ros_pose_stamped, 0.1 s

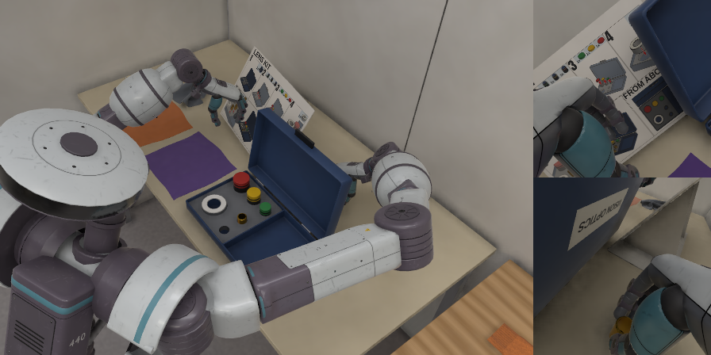R 815 -226 42, -24 8 -97, 34 94 0, 21, tips 22 36 153, 30 77 155, 6 79 154. L 850 204 161, 0 1 -100, -76 64 0, 48, tips 22 -24 153, 30 -92 155, 5 -93 155. Base. Camera -255 -567 1263, 61 34 -72, 50 -87 2
right_pose: {position: {x: 0.8151, y: -0.2264, z: 0.0419}, orientation: {x: -0.173, y: -0.977, z: -0.020, w: 0.125}}
right_gripper: {position: 0.0215}
right_thumb: {thumb_x: 0.0216, thumb_y: 0.0356, thumb_z: 0.1528}
right_index: {index_x: 0.0300, index_y: 0.0765, index_z: 0.1546}
right_middle: {middle_x: 0.0056, middle_y: 0.0785, middle_z: 0.1543}
left_pose: {position: {x: 0.8503, y: 0.2041, z: 0.1613}, orientation: {x: -0.421, y: 0.907, z: 0.003, w: 0.001}}
left_gripper: {position: 0.0481}
left_thumb: {thumb_x: 0.0217, thumb_y: -0.0238, thumb_z: 0.1535}
left_index: {index_x: 0.0303, index_y: -0.0920, index_z: 0.1546}
left_middle: {middle_x: 0.0054, middle_y: -0.0927, middle_z: 0.1547}
base: {forward: 0.0000, left: 0.0000, turn_left: 0.000}

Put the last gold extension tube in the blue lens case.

right_pose: {position: {x: 0.8170, y: -0.2369, z: 0.0619}, orientation: {x: -0.173, y: -0.977, z: -0.020, w: 0.125}}
right_gripper: {position: 0.0068}
right_thumb: {thumb_x: 0.0217, thumb_y: 0.0434, thumb_z: 0.1511}
right_index: {index_x: 0.0297, index_y: 0.0724, index_z: 0.1529}
right_middle: {middle_x: 0.0058, middle_y: 0.0750, middle_z: 0.1534}
left_pose: {position: {x: 0.8502, y: 0.2041, z: 0.1615}, orientation: {x: -0.421, y: 0.907, z: 0.003, w: 0.001}}
left_thumb: {thumb_x: 0.0216, thumb_y: -0.0239, thumb_z: 0.1535}
base: {forward: 0.0000, left: 0.0001, turn_left: 0.000}
